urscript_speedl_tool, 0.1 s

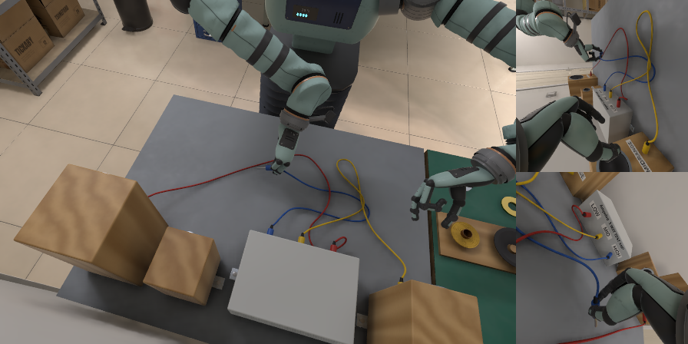R 61 577 358, -25 97 6, -26 0 -97, 3, tips 14 29 104, 13 51 105, 6 38 53. L 335 480 189, -18 71 -68, 97 0 -25, 26, tips 13 -13 105, 13 -66 105, 6 -37 62. Base. Camera 635, 2 86 51, 100 -3 0

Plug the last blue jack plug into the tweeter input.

speedl(in_tool([-0.088, 0.082, -0.017, -0.44, -0.21, -0.78]), a=5) # right
rq_move(255) # right
set_thumb([0.000, 0.000, 0.000]) # right
set_index([0.000, 0.000, 0.000]) # right
set_middle([0.000, 0.000, 0.000]) # right
speedl(in_tool([0.000, 0.000, 0.000, 0.00, 0.00, 0.00]), a=5) # left
rq_move(174) # left
set_thumb([0.000, 0.000, 0.000]) # left
set_index([0.000, 0.000, 0.000]) # left
set_middle([0.000, 0.000, 0.000]) # left
set_base([0.000, 0.000, 0.00])
